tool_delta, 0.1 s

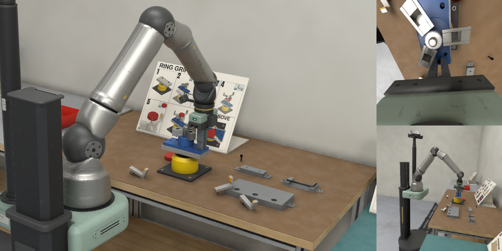R 76 729 1929, 0 100 0, 55 0 84, 8. Base. Camera 1691, 1 32 95, 100 -4 0

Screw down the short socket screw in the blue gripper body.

R500501500500500516492 B500500500
